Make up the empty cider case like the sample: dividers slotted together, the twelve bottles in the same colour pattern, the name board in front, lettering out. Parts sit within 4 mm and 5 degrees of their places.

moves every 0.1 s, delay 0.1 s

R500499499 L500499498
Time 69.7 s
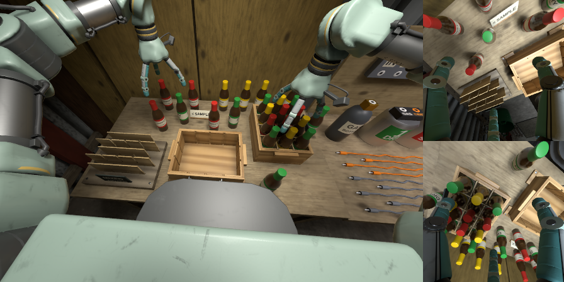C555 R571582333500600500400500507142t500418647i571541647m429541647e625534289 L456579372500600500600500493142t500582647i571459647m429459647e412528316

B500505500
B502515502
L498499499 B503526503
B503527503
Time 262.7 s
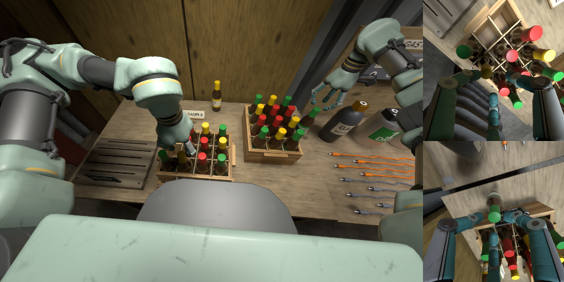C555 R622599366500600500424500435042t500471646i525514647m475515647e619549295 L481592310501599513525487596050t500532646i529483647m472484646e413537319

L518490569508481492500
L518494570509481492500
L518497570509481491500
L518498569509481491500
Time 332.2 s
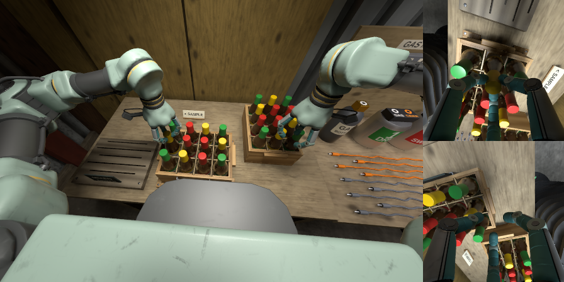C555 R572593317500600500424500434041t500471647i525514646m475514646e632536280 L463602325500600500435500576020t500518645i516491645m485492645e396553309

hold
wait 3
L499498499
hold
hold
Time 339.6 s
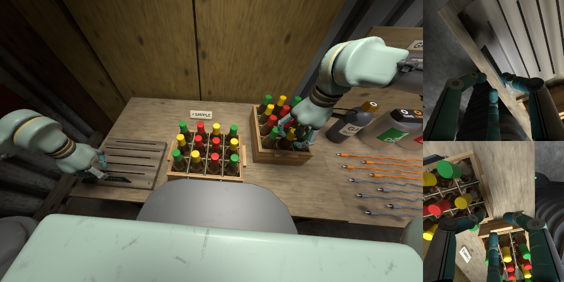C555 R572593317500600500424500435041t500471647i525514646m475514646e632536281 L402621297500600500508500600029t500524647i520489647m482489647e359547242

L501530499t500496499i494503498m505503498
L500527499t500488494i483510491m517510491
L501523499t500496499i495503498m505503498
L500516499t500491497i490506495m510506495
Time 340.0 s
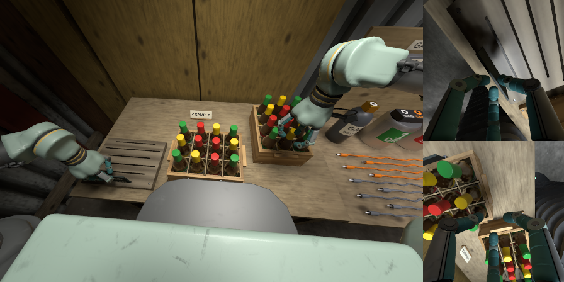C555 R572593317500600500424500435041t500471647i525514646m475514646e632536281 L402631297501600500508500600008t500514644i510494642m491495642e359549245

Lt500506503i509495505m490495505
Lt500506503m489494505
Lt500508503i511494505m487493505
Lt500502501i504498502m495497502
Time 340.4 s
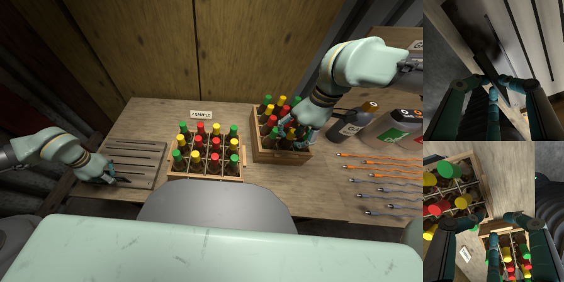C555 R572593317500600500424500435041t500471647i525514646m475514646e632536281 L402635297500600500508500600020t500519646i515491646m485491646e359550246

Lm500499500
Lm502501500
hold
Lt500499500
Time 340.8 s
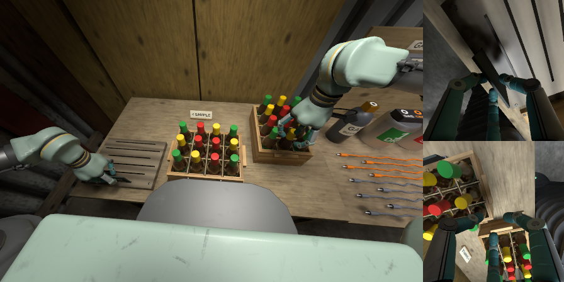C555 R572593317500600500424500435041t500471647i525514646m475514646e632536281 L402635297500600500508500600024t500520647i517490647m483490647e359550247

hold
Lt500497500i497502500m503502500
Lt500494500i495503500m505503500
Li495503500m505503500
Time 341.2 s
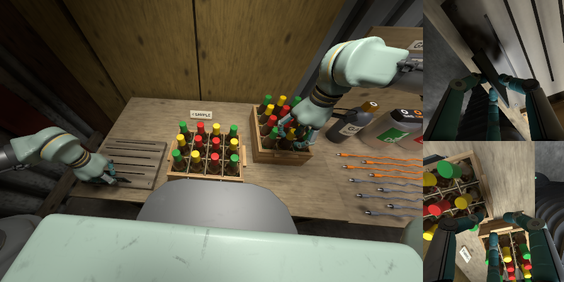C555 R572593317500600500424500435041t500471647i525514646m475514646e632536281 L402635297500600500508500600020t500518647i516491647m484491647e359550246

Lt500494499i495503499m506503499
Lt500494499i495503499m506503499
Lt500495500i495503500m505503500
Lt500501500i500501500m505504500
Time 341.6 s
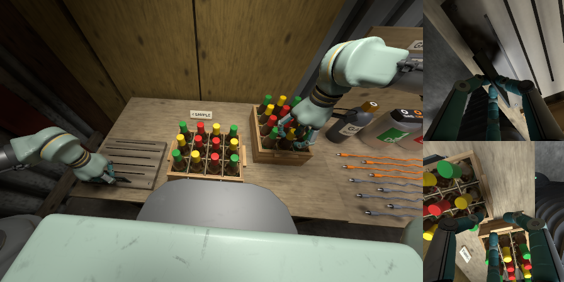C555 R572593317500600500424500435041t500471647i525514646m475514646e632536281 L402635297500600500508500600008t500512647i511493647m491493647e359550246

Lt500501499i501500499m505504499
Lt500489495i489507493m511508493
Lt500477488i475515482m523514481
L501498499t500468479i466520470m531520468
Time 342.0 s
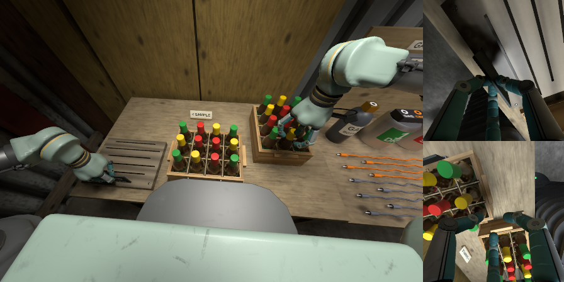C555 R572593317500600500424500435041t500471647i525514646m475514646e632536281 L402634297500600500508500600002t500512647i508495645m495495647e359550246

L501489499i468520470m531520468
L501478499m531520468
L500460499
L500446498
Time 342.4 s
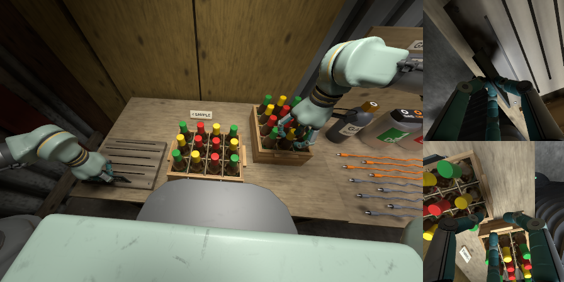C555 R572593317500600500424500435041t500471647i525514646m475514646e632536281 L402631297500600500508500600000t500510646i505495645m496495646e359549246

L500434498
L501428498
L501424498
L502423499
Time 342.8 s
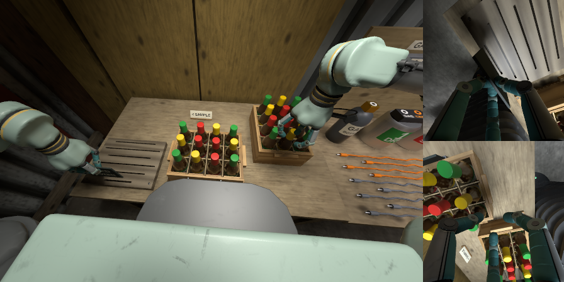C555 R572593317500600500424500435041t500471647i525514646m475514646e632536281 L402611297500600501508499600000t500510646i505495645m496495646e359546241

L506424498
L514426498
L531438497
L549452496e511498561
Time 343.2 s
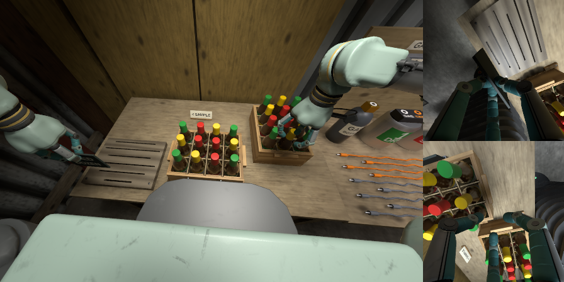C555 R572593317500600500424500435041t500471647i525514646m475514646e632536281 L404587297500600501508499600000t500510646i505495645m496495646e359545243

L563470498e517496575
L571482501e527493586
L574488506
L576490509
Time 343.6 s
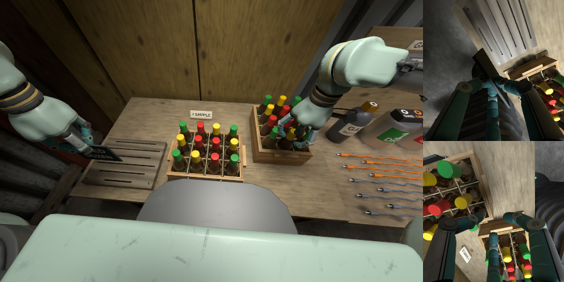C555 R572592317500600500424500435041t500471647i525514646m475514646e632536281 L423577297500600500508500600000t500510646i505495645m496495646e363544264

L576491509
L576493506
L577496500
L577498495
